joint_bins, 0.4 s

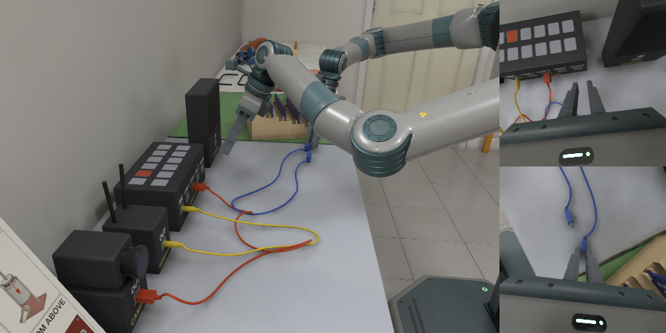R joints 69 49 -81 116 -109 70 9, 579 -177 19, 19 28 -94, 84 -55 1, 14. L joints 67 15 -56 80 -140 93 48, 804 84 107, 45 0 -89, 0 -100 0, 21. Torso joints 666. Base. Camera 617 1048 533, 12 -89 -44, -99 -13 0

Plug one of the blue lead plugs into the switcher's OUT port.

129 128 129 129 129 129 128 0 128 128 128 128 128 128 128 42 128 128 128 128
